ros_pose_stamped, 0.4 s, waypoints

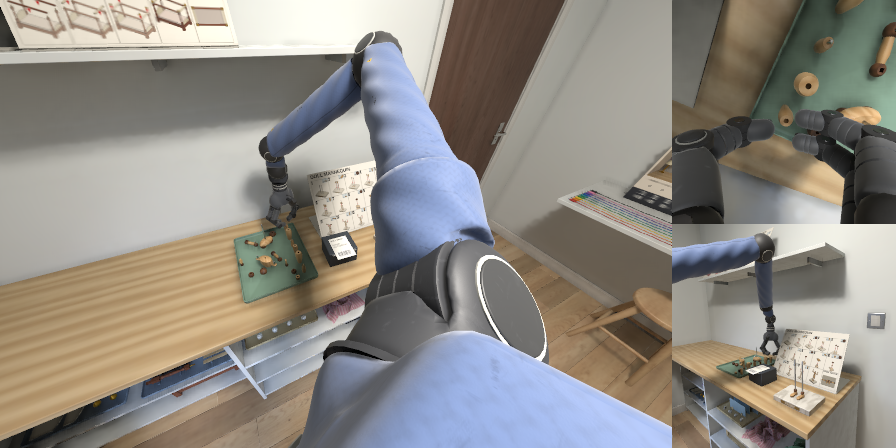R 739 -609 65, 1 3 -100, 12 99 3, 20, tips 0 -22 159, 15 21 160, -15 21 160. Base. Head -56 40. Camera 103 -79 725, 42 -63 -65, -83 -56 0
pose: {position: {x: 0.7389, y: -0.6089, z: 0.0653}, orientation: {x: 0.062, y: 0.998, z: 0.015, w: 0.004}}
gripper: {position: 0.0204}
thumb: {thumb_x: 0.0000, thumb_y: -0.0221, thumb_z: 0.1589}
index: {index_x: 0.0152, index_y: 0.0210, index_z: 0.1600}
middle: {middle_x: -0.0152, middle_y: 0.0206, middle_z: 0.1602}
base: {forward: 0.0000, left: 0.0000, turn_left: 0.000}
head: {pan: -0.981, tilt: 0.695}

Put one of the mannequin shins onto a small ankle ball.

pose: {position: {x: 0.7366, y: -0.6102, z: 0.0409}, orientation: {x: 0.062, y: 0.998, z: 0.014, w: 0.003}}
gripper: {position: 0.0203}
thumb: {thumb_x: 0.0000, thumb_y: -0.0222, thumb_z: 0.1588}
index: {index_x: 0.0152, index_y: 0.0211, index_z: 0.1599}
middle: {middle_x: -0.0152, middle_y: 0.0204, middle_z: 0.1603}
base: {forward: -0.0001, left: 0.0000, turn_left: 0.000}
head: {pan: -0.978, tilt: 0.695}
